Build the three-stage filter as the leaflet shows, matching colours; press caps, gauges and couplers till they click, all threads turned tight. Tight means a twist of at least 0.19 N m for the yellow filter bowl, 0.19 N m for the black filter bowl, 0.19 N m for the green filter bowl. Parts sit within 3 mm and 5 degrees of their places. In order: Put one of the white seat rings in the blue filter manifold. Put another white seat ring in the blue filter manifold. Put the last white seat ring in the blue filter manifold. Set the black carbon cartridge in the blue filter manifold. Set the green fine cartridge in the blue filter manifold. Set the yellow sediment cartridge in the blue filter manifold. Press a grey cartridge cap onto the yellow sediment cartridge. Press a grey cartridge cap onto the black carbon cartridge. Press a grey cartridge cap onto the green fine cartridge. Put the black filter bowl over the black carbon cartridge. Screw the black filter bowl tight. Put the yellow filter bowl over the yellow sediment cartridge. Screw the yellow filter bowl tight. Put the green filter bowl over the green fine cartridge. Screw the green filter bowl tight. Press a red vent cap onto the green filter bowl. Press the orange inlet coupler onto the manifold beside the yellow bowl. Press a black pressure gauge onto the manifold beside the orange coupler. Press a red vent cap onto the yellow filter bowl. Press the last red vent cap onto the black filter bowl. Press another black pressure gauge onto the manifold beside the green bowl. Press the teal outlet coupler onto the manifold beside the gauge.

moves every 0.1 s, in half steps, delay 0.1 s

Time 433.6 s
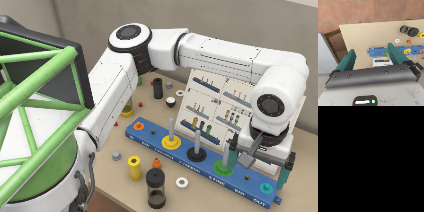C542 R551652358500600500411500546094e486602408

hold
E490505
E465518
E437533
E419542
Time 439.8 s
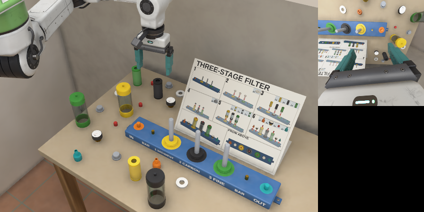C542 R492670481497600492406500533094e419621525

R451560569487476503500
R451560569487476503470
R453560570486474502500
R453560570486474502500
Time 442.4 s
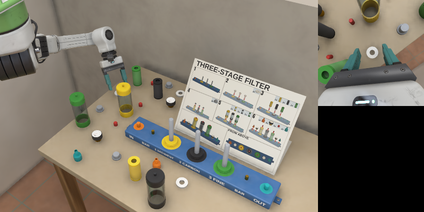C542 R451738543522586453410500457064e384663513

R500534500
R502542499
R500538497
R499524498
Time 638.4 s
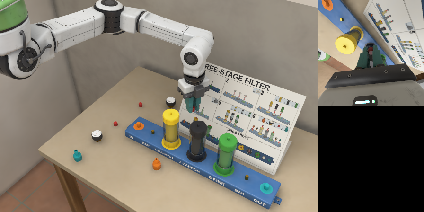C542 R530699460500600500590500543016e462631505

R564460418
R564464415
R565468417
R564478418e564482421
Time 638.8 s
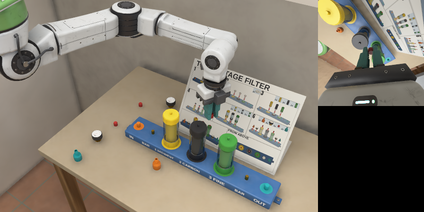C542 R544691442500600500590501543016e477628491

R559492422
R542510445
R523524472
R509520492
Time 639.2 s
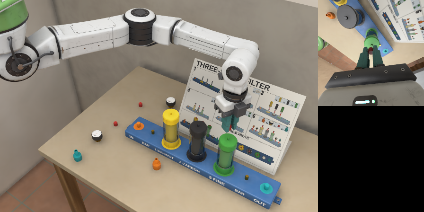C542 R553692431500600500590500543016e486628478

R502508496
hold
hold
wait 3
R500500500
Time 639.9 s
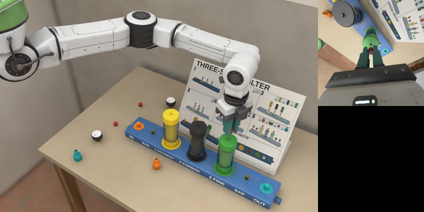C542 R553694430500600500590500543016e486628477

R500502500
R500518500
R497532500
R497534500
R500530500
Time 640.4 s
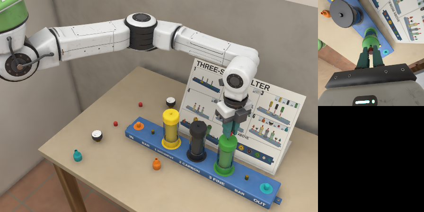C542 R553698430500600500590500543016e486631477

R500526500
R500524500
R498524501
R498530501
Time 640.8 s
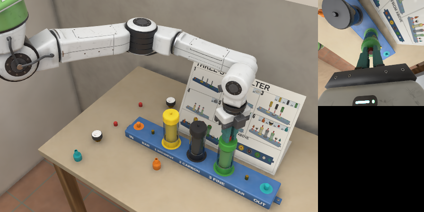C542 R553702430500600499590500543016e485634476

R498532501
hold
hold
R498522501e500506497
R498514501e500498500
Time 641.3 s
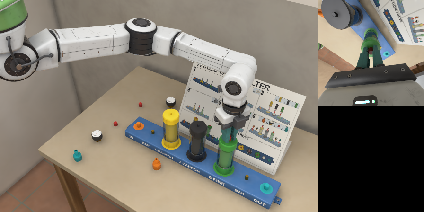C542 R553702430500600500590500543016e485633476

R500504500
R500496500
hold
R500494500
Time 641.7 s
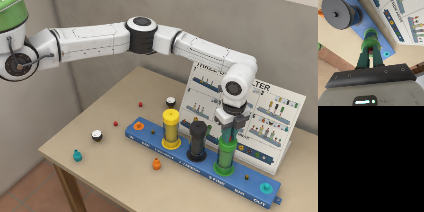C542 R553702430500600500590500543016e486633476

hold
hold
R500494500500500500516
hold
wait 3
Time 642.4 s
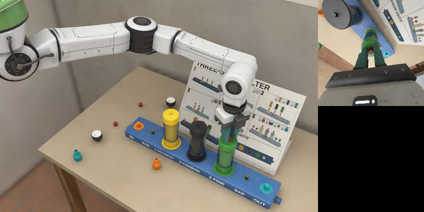C542 R553701430500600499590500543031e485632477

hold
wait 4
R499502498
hold
hold
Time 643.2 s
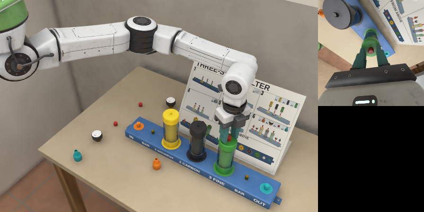C542 R553702430500600500590500543032e485633476

hold
R497480500500498500500
R491458502500494500522
R471440506500478500500
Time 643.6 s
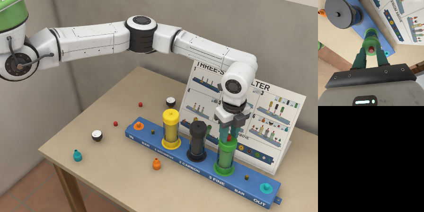C542 R552698430500600500590500544032e485631478

R447438509500460500500
R423464512500440500500e462478563
R406496513500428500500
R397524515500424503500
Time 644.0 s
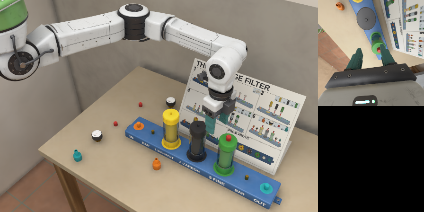C542 R537690433501600500565499576054e478627490

R398540514500424503500
R401550514500424503500
R401552514500426500500e444538546
R407556515500428500500e445538540
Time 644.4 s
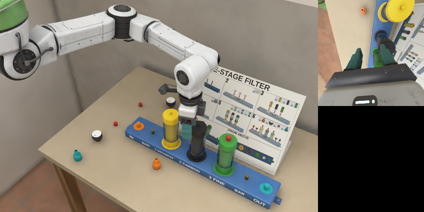C542 R516700436501600500516500599054e466635501

R413564512498432501500e444548533
R420574511500438503500e444560524
R428582509501446502500e448558519
R446588508500458500500
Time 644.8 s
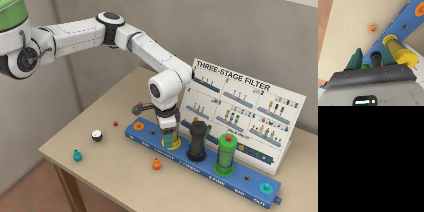C542 R499715438500600500471500596054e454646507

R463590506500470500500
R479576503498484501500
R490554501500494500500
R497526500
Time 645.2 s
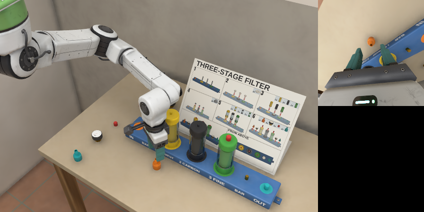C542 R494731439500600500457500590054e448657506

hold
R500500500
hold
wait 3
R500514500e503500497
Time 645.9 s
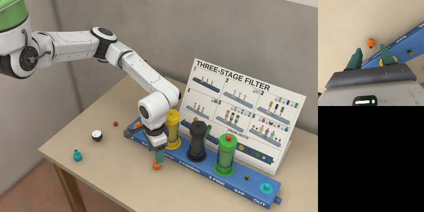C542 R494732439500600500457500590054e448657506

R500532500
R500550500
R500558500
R500554500
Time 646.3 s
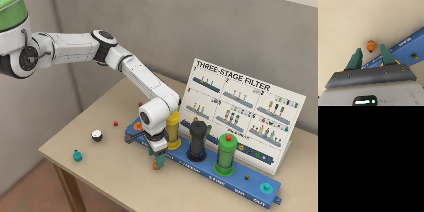C542 R494742439500600500457500590054e447661504

R500542500
R500522500
R500508500
R500500500
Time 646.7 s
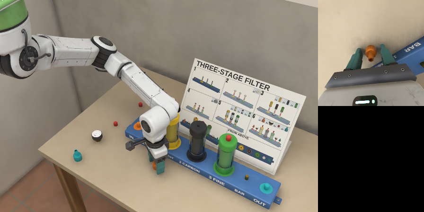C542 R494748439500600500457500590054e446664502

R500498500500500500464e504494502
R500498500
hold
hold
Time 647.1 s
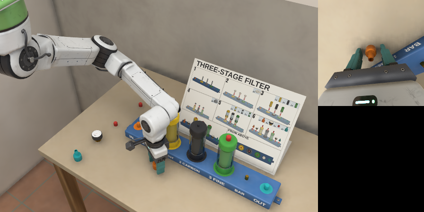C542 R494748439500600500457500590053e447664503

hold
hold
hold
hold
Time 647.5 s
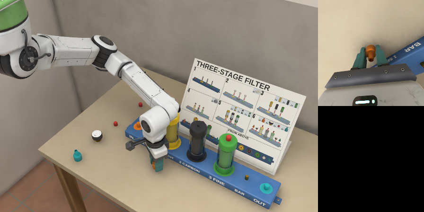C542 R494748439500600500457500590029e447664503

hold
hold
R490482506
R478466517
R455458534
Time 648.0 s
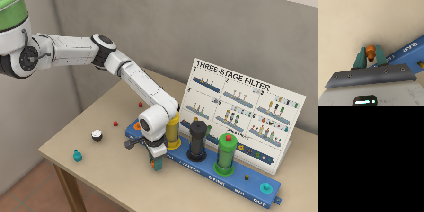C542 R492744441501600500457500590029e445662505

R433460551e437462552
R426462567e421454558
R435466580e413448555
R454468593e413444546
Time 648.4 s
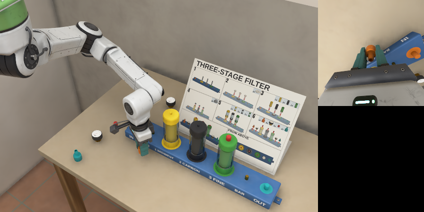C542 R478736454501600500457500590029e428653516

R474468602e422440539
R493468604e433446529
R504470600e447450522
R509478580
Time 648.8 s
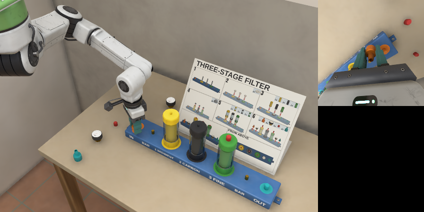C542 R475730476500600500457500590029e414641523

R509484556
R505492527
hold
R500500500
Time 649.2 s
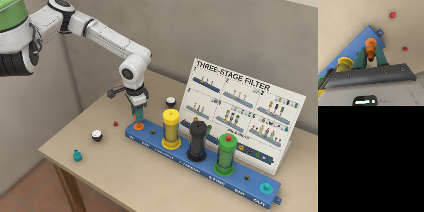C542 R476728484500600500457500590029e411638524

hold
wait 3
R500518500
R500534500
R500536500
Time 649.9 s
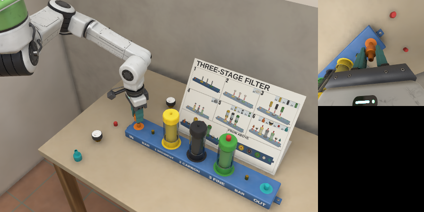C542 R476731484500600500457500590029e411641523

R500528500
R500524500
R500522500e506508498
R502522499
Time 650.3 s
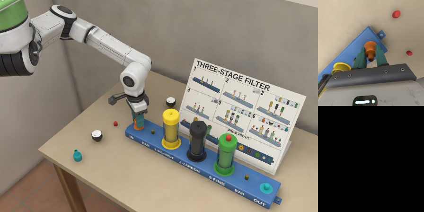C542 R476737484500600500457500590029e412644523

R500522500
R500524500
R500530500
R500532500
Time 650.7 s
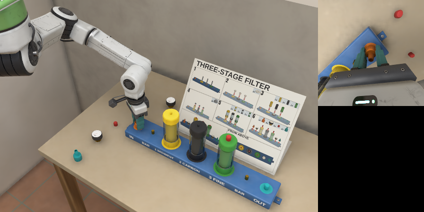C542 R476739484500600500457500590029e412645522

hold
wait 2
R500518500
R500510500
R500504500
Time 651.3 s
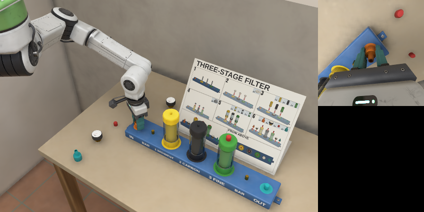C542 R476740484500600500457500590029e412646522

R500498500
R500496500
hold
hold
R500496500500500500516
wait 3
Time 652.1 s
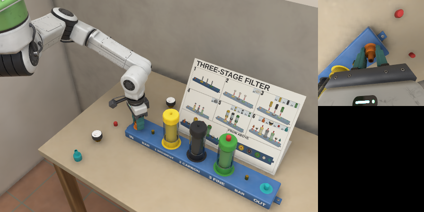C542 R476739484501600500457500590037e412645522

hold
hold
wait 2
R500484500
R500462500e502474506
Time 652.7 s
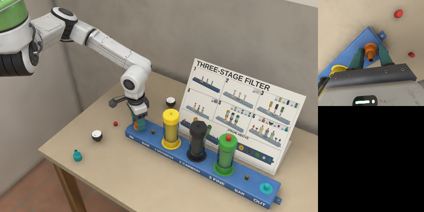C542 R476739484500600500457500590045e411645522

R500436500e496458511
R502418499e495448512
R500408500e492444512
R500404500e489440512
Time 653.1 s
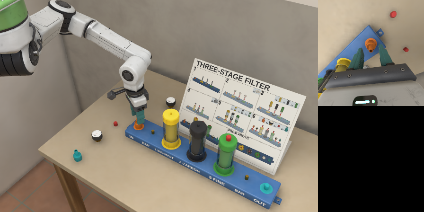C542 R476724484501600500457500590045e410634525

R500402500e489442509
R500402500e494440505
R499406498e491440505
R500412500e494444502
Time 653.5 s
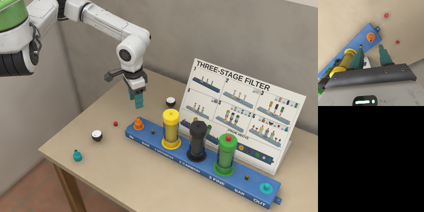C542 R476704484501600500457500590045e408621526

R500432500
R500454500
R500478500
R500492500
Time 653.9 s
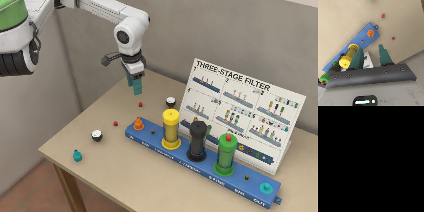C542 R476691484501600500457500590045e407615526

hold
hold
B499498500
B498492500
B495483500
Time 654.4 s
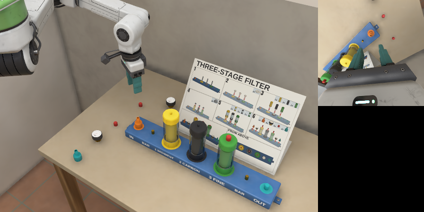C542 R476690483500600500457500590045e408615525

B492473500
B490466500
B489460500
B487455499
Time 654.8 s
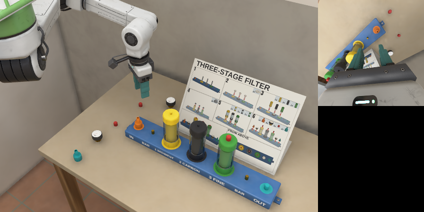C542 R486690474501600500457500590045e419615515

B486451499
B486449500
B486449500
B486451499
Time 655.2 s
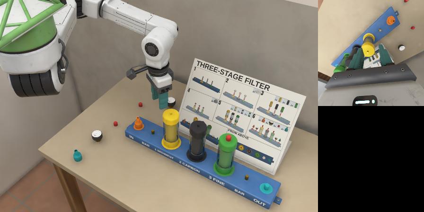C542 R503691459500600500457500590045e436615499

B487455499
B488460500
B490466500
B492473500
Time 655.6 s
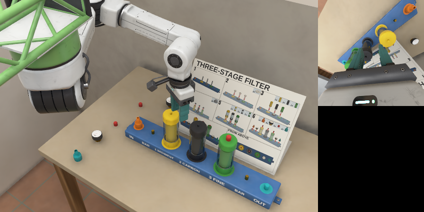C542 R517691445500600500457500591045e450615486

B495482500
B498492500
hold
hold
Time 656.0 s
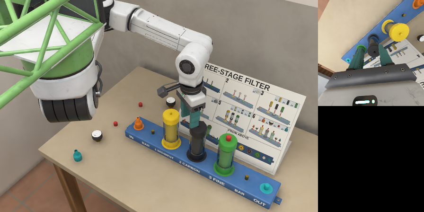C542 R522691440500600500457500591045e454615483

hold
hold
Re496512501
Re493530501
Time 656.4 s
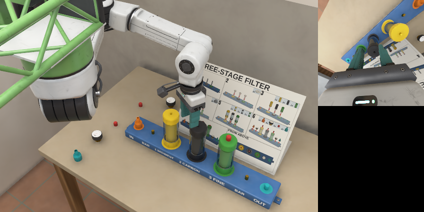C542 R522690440500600500458500591045e453616483

Re490544501
R497500500e489544499
R486504505500504500500e476528500
R468510512500510500500
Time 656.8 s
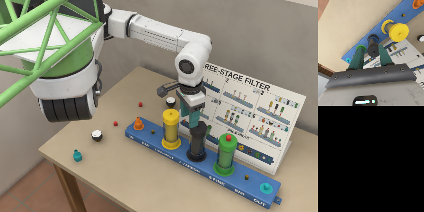C542 R521691441501600500458500591045e450624483

R443518523500520500500
R424524532500526500500
R411528535500530500500
R408530535500532500521e384524471
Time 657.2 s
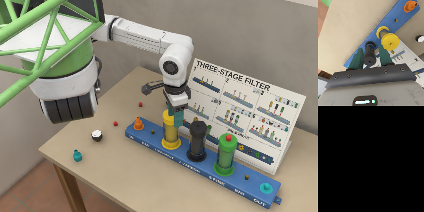C542 R506696447501600500475500597045e432625481

R407530536501532502500e379544459
R407530536501532502500e379542449
R407530536500532500500e387514444
R408530538500532500500e396496442
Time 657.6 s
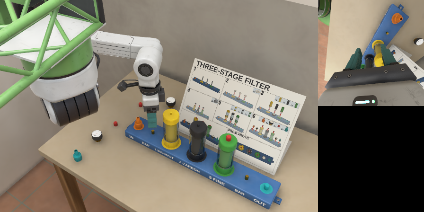C542 R486702454501600500499500600065e406632471

R408530538501532502500e401512432
R407530536501532502500e407512427
R408530535500532500500e416498428
R410530536500532500500e426508424
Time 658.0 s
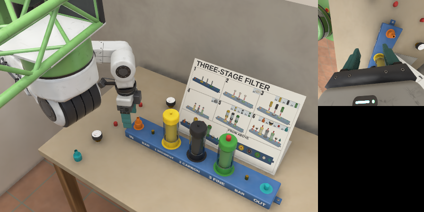C542 R467709462501600500522500598066e386633456

R410534536500532500500e437512425
R411540535501532502500e449502436
R413546534501530502500
R417552533500528500500
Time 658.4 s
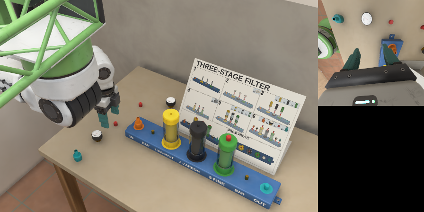C542 R448718470500600500543500590066e374634442

R427560529500524500500
R442568524501520502500
R465562515501514502500
R484546506
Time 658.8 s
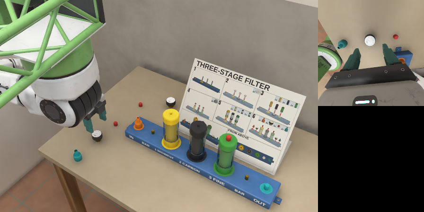C542 R435731475500600500556500583066e371637436

R497526500500502500500
hold
hold
hold
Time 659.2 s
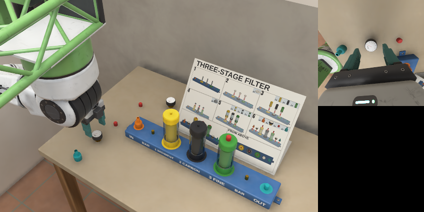C542 R435734475500600500557500582066e372639436

hold
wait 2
R500510500
R500524500
R500538500
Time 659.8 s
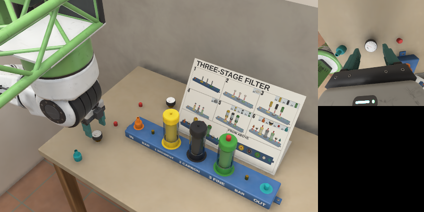C542 R435737475500600500557500582066e372641436

R500546500
R500542500
R500532500
R499516498
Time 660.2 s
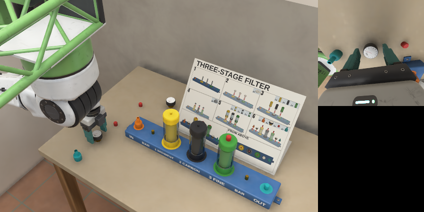C542 R435745475500600500557500582066e374646436

hold
R500500500
R500500500500500500464
hold
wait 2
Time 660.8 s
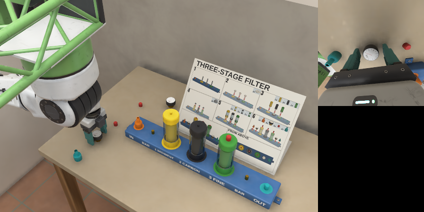C542 R435746475500600500557500582061e374647436

hold
hold
hold
hold
